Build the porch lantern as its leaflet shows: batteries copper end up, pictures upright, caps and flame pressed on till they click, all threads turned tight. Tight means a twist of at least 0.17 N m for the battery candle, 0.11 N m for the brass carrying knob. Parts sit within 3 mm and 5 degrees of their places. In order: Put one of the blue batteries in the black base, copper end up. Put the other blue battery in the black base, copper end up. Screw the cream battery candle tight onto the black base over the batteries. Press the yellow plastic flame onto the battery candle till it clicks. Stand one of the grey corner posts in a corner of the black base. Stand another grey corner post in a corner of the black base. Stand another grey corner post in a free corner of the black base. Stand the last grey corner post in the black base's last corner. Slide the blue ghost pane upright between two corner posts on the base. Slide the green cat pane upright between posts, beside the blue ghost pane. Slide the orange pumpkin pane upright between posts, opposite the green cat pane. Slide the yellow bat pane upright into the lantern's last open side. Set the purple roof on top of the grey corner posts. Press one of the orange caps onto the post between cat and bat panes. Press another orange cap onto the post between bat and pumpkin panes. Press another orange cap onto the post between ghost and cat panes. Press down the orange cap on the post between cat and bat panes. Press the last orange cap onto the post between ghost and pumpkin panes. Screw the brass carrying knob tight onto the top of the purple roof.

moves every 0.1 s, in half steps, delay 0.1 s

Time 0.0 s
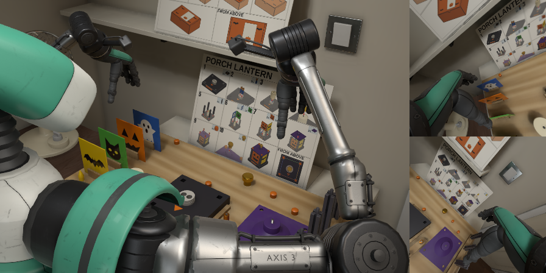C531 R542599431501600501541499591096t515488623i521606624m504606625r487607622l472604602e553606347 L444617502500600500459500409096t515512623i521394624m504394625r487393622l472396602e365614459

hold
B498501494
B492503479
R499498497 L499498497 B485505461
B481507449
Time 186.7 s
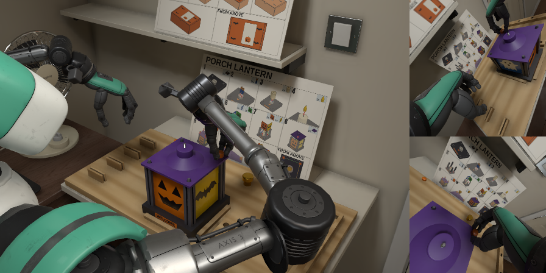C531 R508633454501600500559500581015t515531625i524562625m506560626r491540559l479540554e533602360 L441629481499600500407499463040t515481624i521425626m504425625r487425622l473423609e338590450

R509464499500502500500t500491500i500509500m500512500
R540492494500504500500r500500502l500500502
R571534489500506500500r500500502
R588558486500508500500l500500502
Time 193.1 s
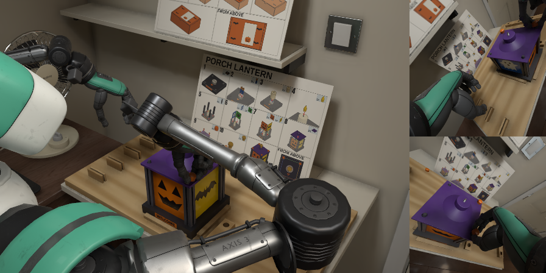C531 R492634430500600501570499571010t514535624i523560625m506559625r490543556l478542551e536597353 L441629481499600500407499463040t515481624i521425626m504425625r487425622l473423609e338590450

R498490499
hold
hold
hold
R496500499
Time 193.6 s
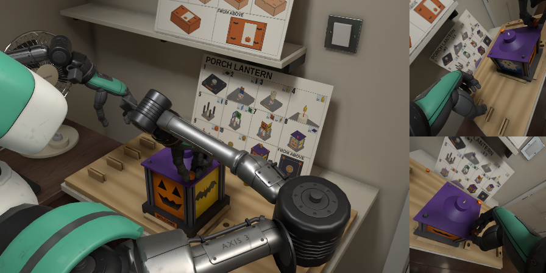C531 R492632430500600501570500571010t515534624i523560625m506559625r490543556l478542551e536596354 L441629481499600500407499463040t515481624i521425626m504425625r487425622l473423609e338590450

R494500498
R496502499
R498504499
R500506500
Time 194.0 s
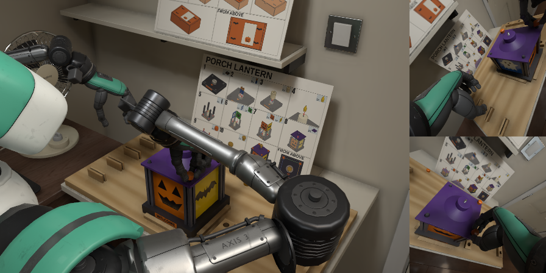C531 R491632430500600501570499571010t515534624i523560625m506559625r490543556l478542551e536596354 L441629481499600500407499463040t515481624i521425626m504425625r487425622l473423609e338590450

R501508498
R501510498
R500510500
R500506500
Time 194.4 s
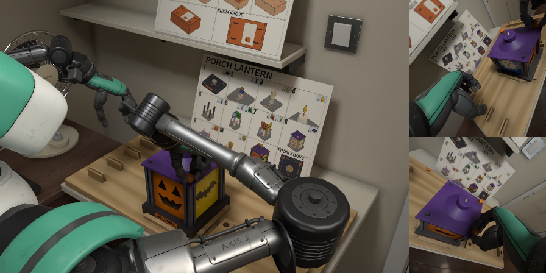C531 R491634430500600501570499571010t515534624i523560625m506559624r490543556l478542551e536597354 L441629481499600500407499463040t515481624i521425626m504425625r487425622l473423609e338590450

hold
hold
Rt501508498i500496499m500498499
Rt500503500i500499500m500499500
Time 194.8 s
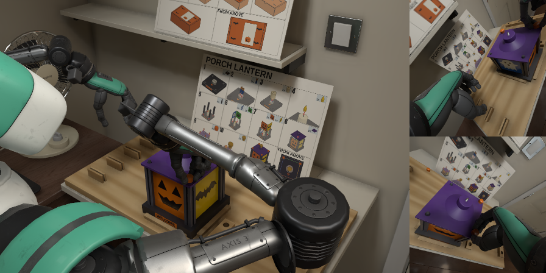C531 R491634430500600501570499571010t515534624i523560625m506558624r490543556l478542551e536597354 L441629481499600500407499463040t515481624i521425626m504425625r487425622l473423609e338590450

Rt500499500i500501500m500501500
Ri500502500m500502500
Rt500499499i500503500m500502500
Rt500498499i500504500m500503500
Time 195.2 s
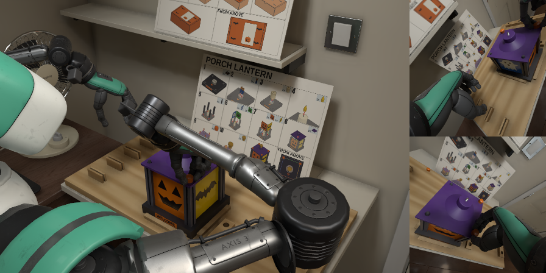C531 R491634430500600501570499571013t515532624i523560624m506559624r490543556l478542551e536597354 L441629481499600500407499463040t515481624i521425626m504425625r487425622l473423609e338590450

R500500500t500496500i500506501m500504500
R500494500t500497500i500506501
R498484499i500506501
R496478499i500502500m500502500r500499502l500499501
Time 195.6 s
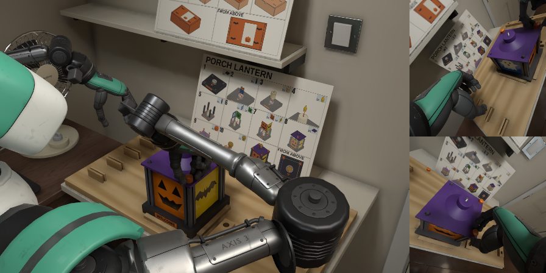C531 R491634430500600501570499571021t515529624i523566625m506563624r490543556l478542551e536597354 L441629481499600500407499463040t515481624i521425626m504425625r487425622l473423609e338590450

R496484499i500499500r500500504l500499504
Rt500499500i500499500m500502501r500499504l500499503
Rr500497504l501499505
Rr500497504l500500503
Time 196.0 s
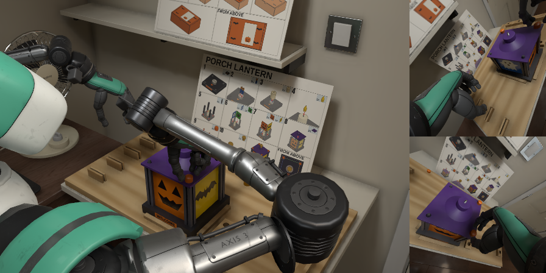C531 R490631429500600501570499571023t515528624i523566625m506565625r490542560l478540554e535596355 L441629481499600500407499463040t515481624i521425626m504425625r487425622l473423609e338590450

Rt500501500i501498500m500498500r500499506l501499505
R500498500t500503500i501496500m500495500r500500504
hold
R499498502t500503500i500496500m500495500
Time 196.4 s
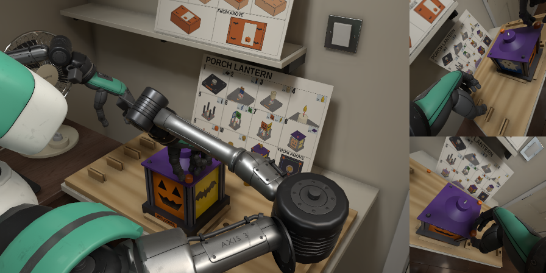C531 R490631430500600501570499571019t515529624i524563625m506563625r490540566l479539560e535596355 L441629481499600500407499463040t515481624i521425626m504425625r487425622l473423609e338590450

Rt500503500i500496500m500495500
R500500500i500496500m500495500
R501502498t500503501i500495500m500495500
R501506498t500503501i500495500m500495500
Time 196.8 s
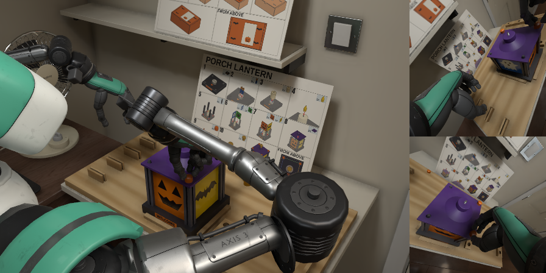C531 R490631430500600501570499571010t515533624i524559625m506557625r490540566l479539560e535596355 L441629481499600500407499463040t515481624i521425626m504425625r487425622l473423609e338590450

R500510500t500504500i500495500m500501500
R500512500i500495500
R498516499t501505498i499498499m500498499l500500499
R499520497t501508498i498497498m500495499r500501498l500500498
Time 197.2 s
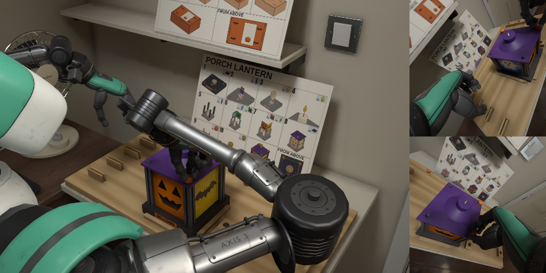C531 R490632430500600501570499571005t514535625i525555626m506556625r490540566l479539560e535596355 L441629481499600500407499463040t515481624i521425626m504425625r487425622l473423609e338590450

R499522497r500500497l500500497
Rr500500497
Rr500500497l500501498
hold
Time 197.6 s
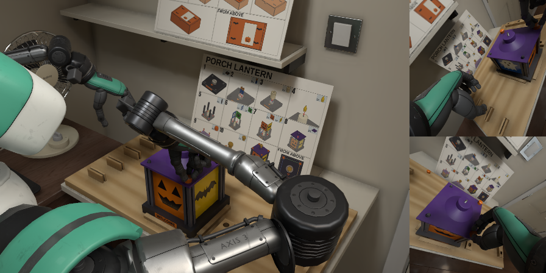C531 R490632430500600502570498571005t514535624i524555625m506555625r490540563l479539557e535596354 L441629481499600500407499463040t515481624i521425626m504425625r487425622l473423609e338590450

hold
R501512498t501504499i500498499m500498499
R501504498t500501500i500499500m500499500r500500501l500499501
R500498500t500499500i500501500m500501500
R500494500t500498500i500502500m500502500
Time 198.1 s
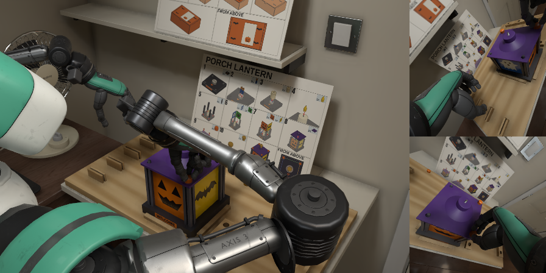C531 R490632430500600501570499571006t514535624i524556625m506556626r490540562l478540557e535596354 L441629481499600500407499463040t515481624i521425626m504425625r487425622l473423609e338590450

Rt500497500i500503500m500503500
R500500500t500497500i500503500m500503500
R498508499t501495500i500506500m500507500r500500501l501500501
R500514500t501497500r500500502l501500502
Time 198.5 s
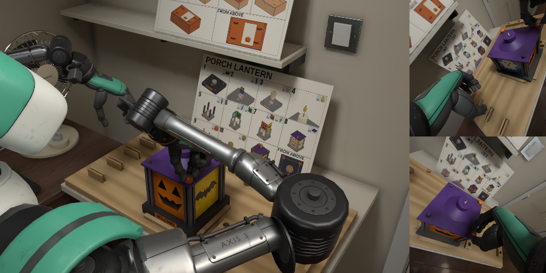C531 R490632430500600501570499571012t514532624i524559625m506559626r490540563l478539557e535596355 L441629481499600500407499463040t515481624i521425626m504425625r487425622l473423609e338590450

R500510500i500504500r500500502
Rr500500502
Rl500500501
Rr500500501
Rt500503500i500498500m500496500
Rt500505500i500496500m500494500
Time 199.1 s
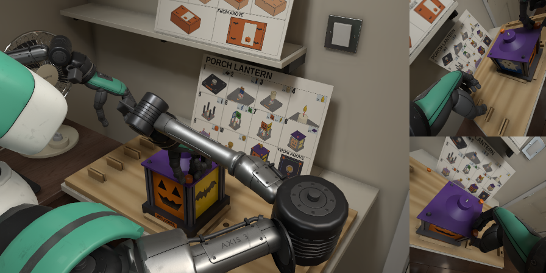C531 R490634430500600501570499571020t515529624i524564625m506564626r490540565l479539559e535597355 L441629481499600500407499463040t515481624i521425626m504425625r487425622l473423609e338590450

Rt500505500i500496500
Rt500505500i500495500m500494499
Rt500500499i500495500m500499499
Rt501505499i499499500m500497499
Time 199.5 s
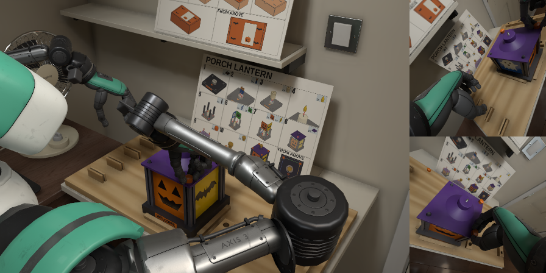C531 R490634430500600501570499571012t515533625i524560626m506560626r490540566l479539560e535597355 L441629481499600500407499463040t515481624i521425626m504425625r487425622l473423609e338590450

Rt501511497i499498499m500495498r500500498l500500498
Rt501515496i499496498m500494498r500500497l501500497
R501496498t501511497
R500494500r500500497l501501497
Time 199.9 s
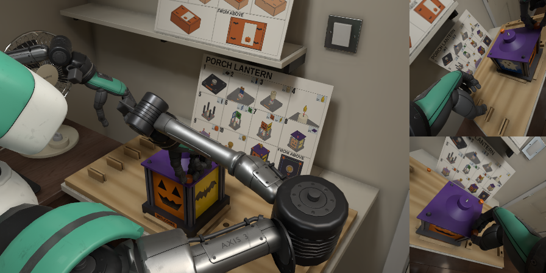C531 R490634430500600501570499571011t515534625i524560626m506559626r490540564l479539558e535597355 L441629481499600500407499463040t515481624i521425626m504425625r487425622l473423609e338590450

R500492500m500494497r500500497
Rl500500498
Rr500500497l500500498
hold
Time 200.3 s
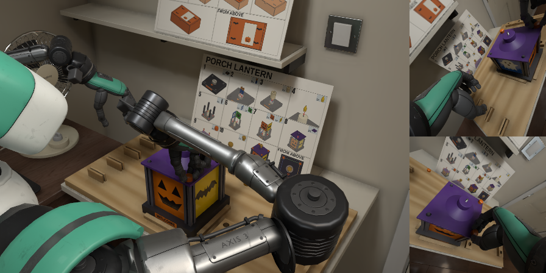C531 R490633430500600500570500571011t515534625i524560625m506559626r490540561l479540555e535596355 L441629481499600500407499463040t515481624i521425626m504425625r487425622l473423609e338590450

Rt501512496r500501497l500501498
Rt501513496i498494498m499493497l500501498
Lt500503501i499496501m500504498r500501499
Rr499501499l500501499 Lt500512501i498486501m500517487r501514494l501507499
Rl500501499 Lt500523500i496477500m501529468r502530477l503523491
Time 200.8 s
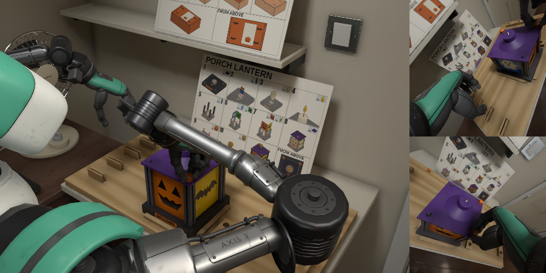C531 R490633430500600501570500571010t515534624i524560625m506559626r490541557l479541552e535596355 L441629481499600500407499463041t515482625i521424626m504426625r487425621l473423609e338590450

Lt500526498i495477498m502524459r502532458l506537470
Rr500502499 Lt500519497i496484496m502512466r503518455l505529457
Lt500510498m501502485r502504470l503512465
Lm500501494r500500488l500501481
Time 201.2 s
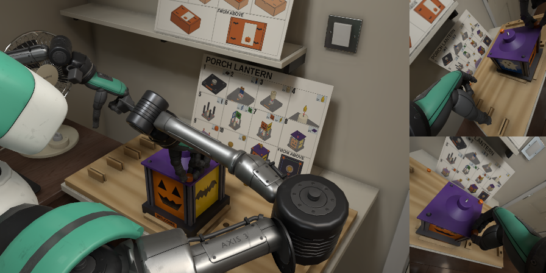C531 R490633430500600501570499571010t515534624i524560625m506559626r490542556l478542551e535596355 L441629481499600500407499463063t515506625i516400625m505456587r490459587l478456589e338590450

Li500498500m500500496r500499497l500499493
Lr499500498
Rt500509497i499495498m500495498 Ll501500498
hold
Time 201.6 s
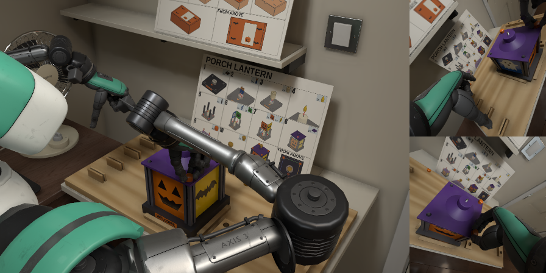C531 R490633430500600501570499571010t515534624i524560625m506559626r490543556l478542551e535596355 L441629481499600500407499463072t515512623i515393623m506456575r490460567l478461561e338590450

Rt500507498i500496499m500496499 L503498499t500497501i500503501
R500502500t500503500i500499500m500499500 L515496498499508497500t500492502i500508502
R500506500t501500500i500501500m500501500 L533496496497516495500t500489501i500511501
Rt500499500i499501500 L552494493497526495500t500488501i500512501
